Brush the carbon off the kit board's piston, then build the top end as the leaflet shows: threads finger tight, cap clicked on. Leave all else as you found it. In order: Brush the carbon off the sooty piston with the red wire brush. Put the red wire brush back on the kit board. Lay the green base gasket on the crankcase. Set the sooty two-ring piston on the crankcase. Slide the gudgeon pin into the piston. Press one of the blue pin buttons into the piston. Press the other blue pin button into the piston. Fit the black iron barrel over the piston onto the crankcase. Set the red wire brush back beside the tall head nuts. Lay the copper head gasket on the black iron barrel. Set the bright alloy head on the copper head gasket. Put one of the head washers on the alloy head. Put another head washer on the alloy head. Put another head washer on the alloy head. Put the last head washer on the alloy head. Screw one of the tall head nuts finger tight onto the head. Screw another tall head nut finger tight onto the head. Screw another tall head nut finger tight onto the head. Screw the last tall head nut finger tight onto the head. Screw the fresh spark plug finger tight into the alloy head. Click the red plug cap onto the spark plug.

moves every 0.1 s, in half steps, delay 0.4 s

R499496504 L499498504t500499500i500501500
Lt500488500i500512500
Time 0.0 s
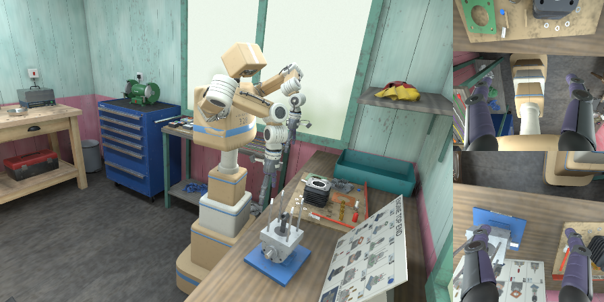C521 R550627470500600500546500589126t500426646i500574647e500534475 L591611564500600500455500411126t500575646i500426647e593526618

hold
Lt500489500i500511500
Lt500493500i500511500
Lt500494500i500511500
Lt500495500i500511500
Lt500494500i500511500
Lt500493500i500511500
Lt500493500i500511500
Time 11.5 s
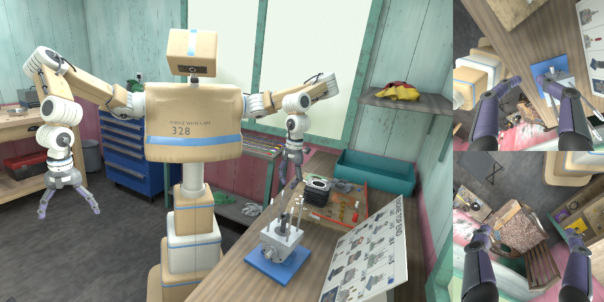C521 R392621415500600500597500523126t500426646i500574647e368521457 L569617471500600500558500419024t500521646i500480647e600529510

L530518512501464498500
L530518511501464498500
L530518512498462499500
L530518512498462499500
L530518512500464500500
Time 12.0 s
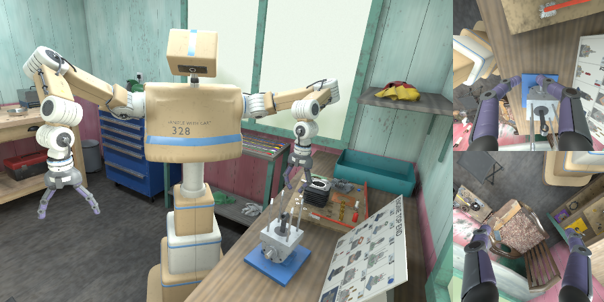C521 R393621415500600500597500523126t500426646i500574647e368521457 L577622473499600500581501441024t500521646i500480647e605535515

L530518511500464500500
L530518511500462500500
L530518512501464498500
L530518512499464497500
L530518512498462499500
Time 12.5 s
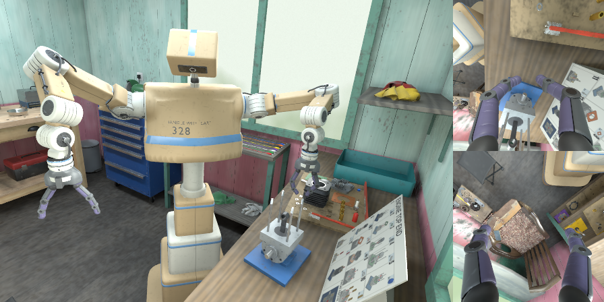C521 R393621415500600500597500523126t500426646i500574647e368521457 L586629476499600500597501476024t500521646i500480647e608540520

L530518511500462500500
L530518511500462500500
L530518512500462500500
L530518512500462500500
L530516511499464497500
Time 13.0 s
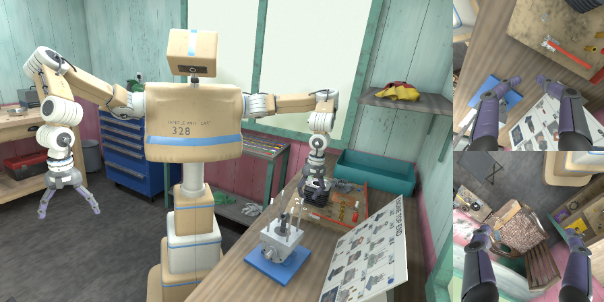C521 R393621415500600500597500523126t500426646i500574647e368521457 L595635479499600500599501512024t500521646i500480647e611545525

L530516512499464497500
L530518512500464500500
L530518511500462500500
L528518510498462499500
L528518512498462499500
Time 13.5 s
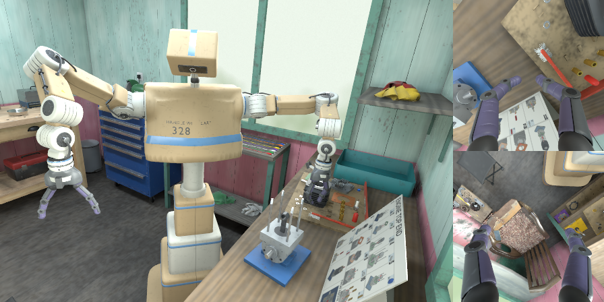C521 R393621415500600500597500523126t500426646i500574647e368521457 L603640481500600500590500543024t500521646i500480647e612549529

L530518512500464500500
L530516512500464500500
L526514509501466498500
L525514509501470498500
L516510508498478499500
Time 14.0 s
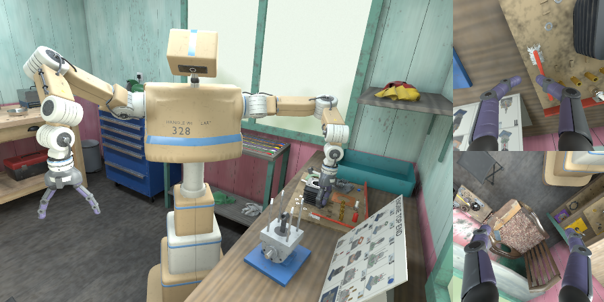C521 R393621415500600500597500523126t500426646i500574647e368521457 L612646484499600500567501574024t500521646i500480647e613553533

L510506508498484499500
L505500504500492500500
L501498503
hold
hold
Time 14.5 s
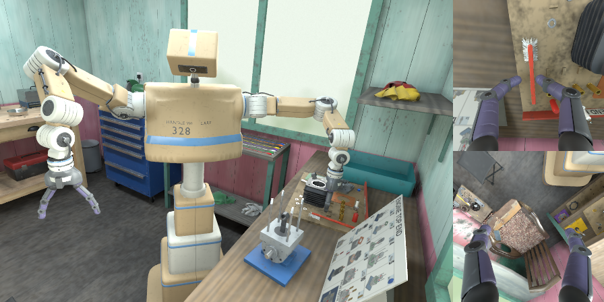C521 R393621415500600500597500523126t500426646i500574647e368521457 L618650486499600500544501590024t500521646i500480647e613555534

hold
hold
L496496501
L494496498
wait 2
L497496503
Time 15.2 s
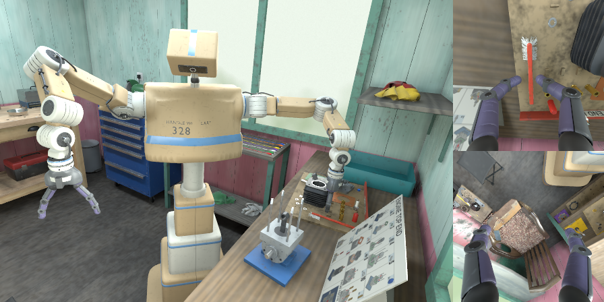C521 R393621415500600500597500523126t500426646i500574647e368521457 L619651487499600500543500591024t500521646i500480647e613555534

hold
L499502504
L502520505499498497500
L506536508e498524493
L504542508e499526491
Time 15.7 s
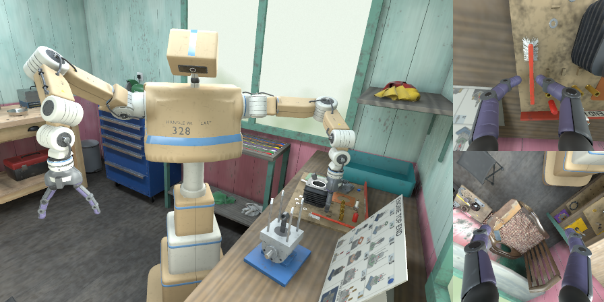C521 R393621415500600500597500523126t500426646i500574647e368521457 L618651486499600500543500590024t500521646i500480647e613555533

L502540507e501520485
L499532504
L499520502
L497506501
hold
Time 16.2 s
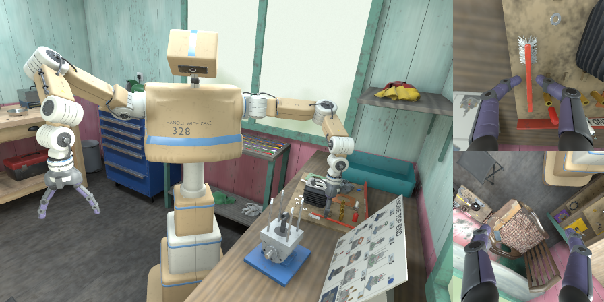C521 R393621415500600500597500523126t500426646i500574647e368521457 L619658487500600500542500591024t500521646i500480647e613559533

hold
hold
L499498502t500495500i500505500
hold
Lt500495500i500505500
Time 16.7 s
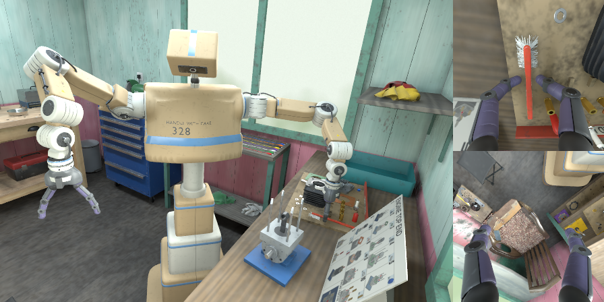C521 R393621415500600500597500523126t500426646i500574647e368521457 L620663488501600500542500591024t500521646i500480647e613561531

Lt500495500i500505500
Lt500495500i500505500
Lt500495500i500505500
Lt500497500i500506500
Lt500494497i500510496
Lt500486493i500522489
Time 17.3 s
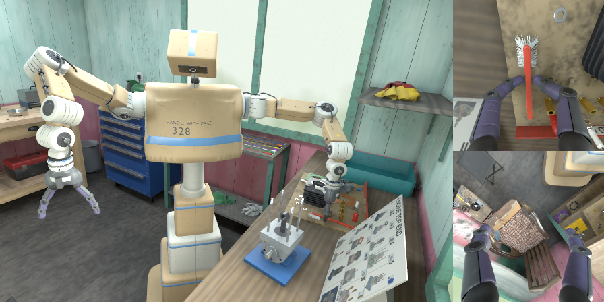C521 R393621415500600500597500523126t500426646i500574647e368521457 L620663488500600500542500591013t500515646i500485647e613561531

Lt500478488i500531481
L499494502t500478488i500531481
L497486501t500478488i500531481
L497480501
L497476501
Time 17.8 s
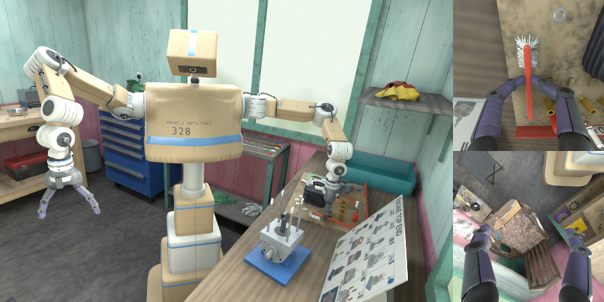C521 R393621415500600500597500523126t500426646i500574647e368521457 L620663488500600500542500591006t500512646i500489647e613561531

L497476501
hold
L499494502
hold
hold
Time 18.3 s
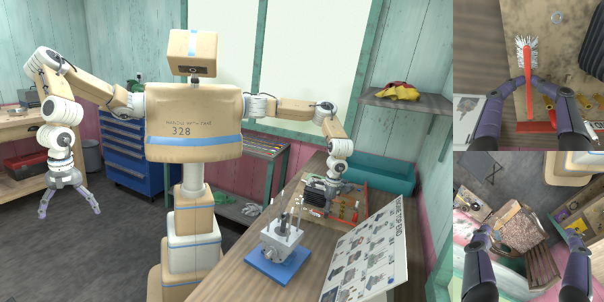C521 R393621415500600500597500523126t500426646i500574647e368521457 L620660488501600499542500591005t500511645i500489646e613560533

L492480504
L485462505500502500500
L473450512
L461446516500504500500
L456446516502504501500
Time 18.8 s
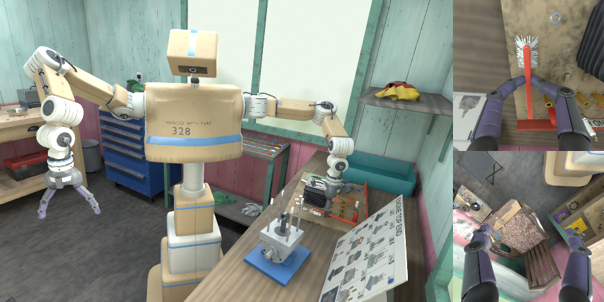C521 R393621415500600500597500523126t500426646i500574647e368521457 L620658488500600500542500591005t500511645i500489646e613560533

L459450515502504501500
L468460512
L478472509501502503500
L485484505
L495494502
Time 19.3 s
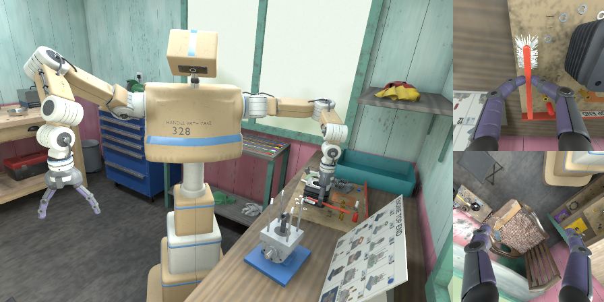C521 R393621415500600500597500523126t500426646i500574647e368521457 L612647490501600499544500590005t500511645i500489646e614557540

hold
hold
L497496501
R497488501e505488498 L497488501e499494496
R497474501e507472498 L497474501e501486498
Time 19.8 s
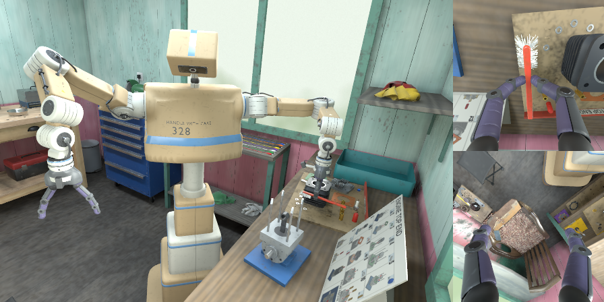C521 R393621415500600500597500523126t500426646i500574647e369521457 L607641492500600500546500589005t500511645i500489646e614556542

R499460504e507460498 L497460501e501476498
R499448504e506452502 L499446502e501464498
R497450501e506454500 L499448504e501458498
R497460501e505460498 L497458501e499462496
R499460502e506460496 L497460501e499462496
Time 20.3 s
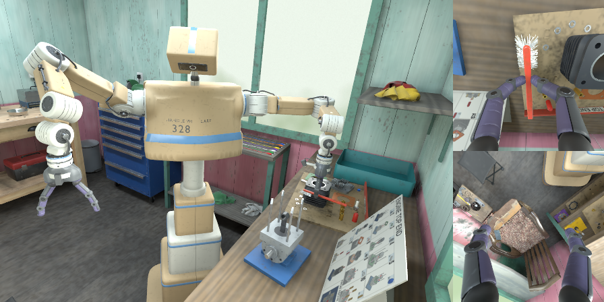C521 R393618415500600500597500523126t500426646i500574647e369518457 L607638492500600500546500589005t500511645i500489646e614555542

R499460502e505458498 L497458501e499460496
R497460503e505460498 L499458502e499462497
R497464503e504462495 L499464502e499464496
R497480503e505474491 L499480504e499474496
hold
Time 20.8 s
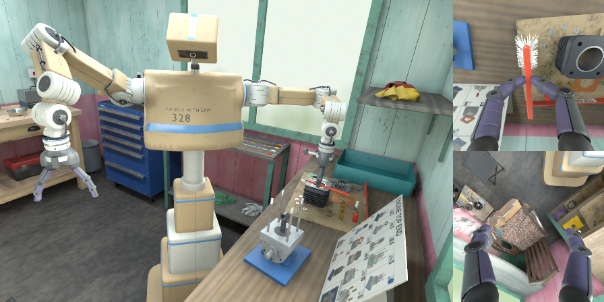C521 R393605415500600500597500523126t500426646i500574647e370506457 L607625492500600500546500589005t500511645i500489646e614544542

hold
R499496502 L497496501
hold
hold
L500506513498496499500
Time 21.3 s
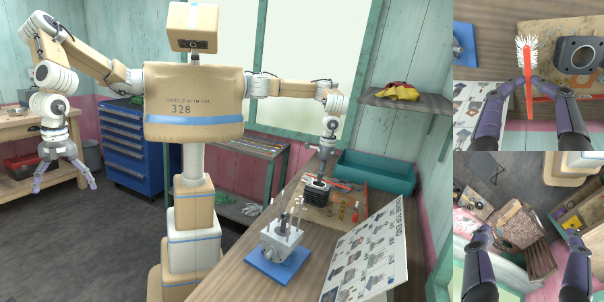C521 R392600415500600500597500523126t500426646i500574647e370498457 L607619492500600500546500589005t500511645i500489646e614537542

L502520530501488498500
L505538553501478498500
L506552568501472498500
L510554580501466498500
L514544581501462498500
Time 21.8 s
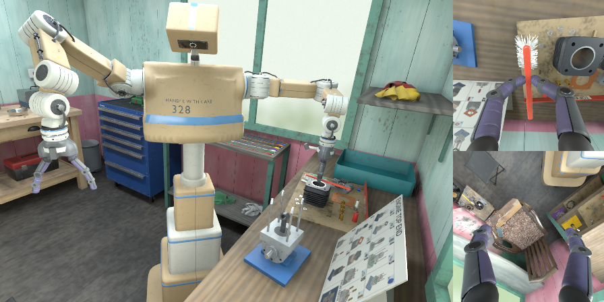C521 R393599415500600500597500523126t500426646i500574647e370498457 L607621494500600500543500590005t500511645i500489646e614537543

L516528582501462498500
L518508581501462498500
L522498578501462496500e476496568
L525496579501462496500e476498563
L529496574501464498500e476496557
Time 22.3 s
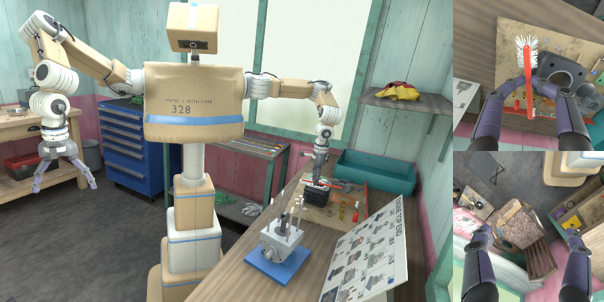C521 R393599415500600500597500523126t500426646i500574647e370498457 L610634513501600502514498599005t500511645i500489646e612539556

L535496570501464498500e477494547
L543496566501462496500e480496538
L548496563501462496500e484498528
L553498559501462496500e489500519
L558498558500462494500
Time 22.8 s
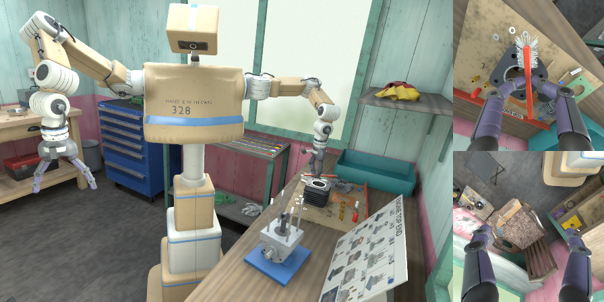C521 R393599415500600500597500523126t500426646i500574647e370498457 L618635534503600503479498598005t500511645i500489646e606537575

L560498557500462494500
L562500554499462496500
L561510551501464496500
L558520546501468496500
L547522536500474494500
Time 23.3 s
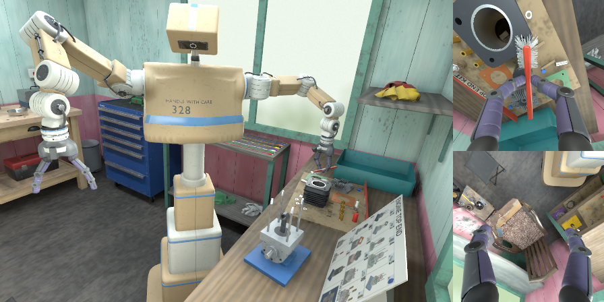C521 R393599415500600500597500523126t500426646i500574647e370498457 L633635550505600505445499583005t500511645i500489646e601537582

L533518526499480496500
L520510516501488498500t500479489i500532480
L508502507501496498500
hold
hold
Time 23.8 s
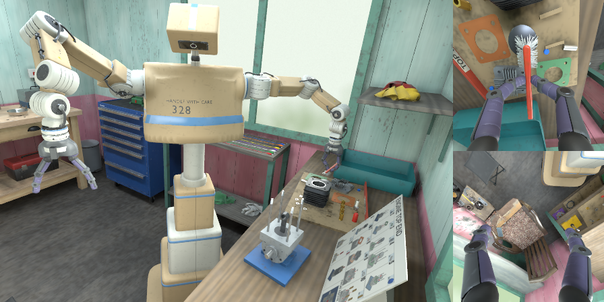C521 R393599415500600500597500523126t500426646i500574647e370498457 L648640562506600506423501563005t500511645i500489646e604538578

L494498500501500498500
L487506489
L478514478503500497500
L479518476506500496500
L482516479506500494500
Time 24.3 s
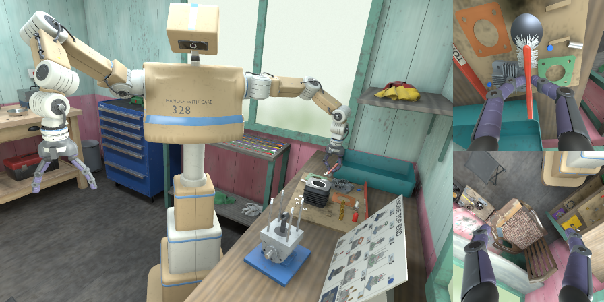C521 R393599415500600500597500523126t500426646i500574647e370498457 L650641564506600507421501561005t500511645i500489646e605539576

L488512487505500493500e501512496
L490510492504500495500
L487504489503500497500
L484498484
L506496508
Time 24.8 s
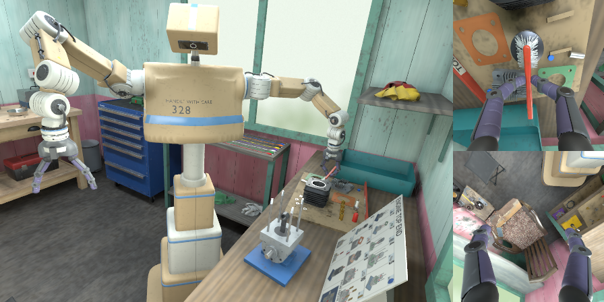C521 R393599415500600500597500523126t500426646i500574647e370498457 L646645558510599511421501561005t500511645i500489646e606540575

L524498529502500501500
L506498506
L483496475501500498500
L496496492
L519496524501500498500
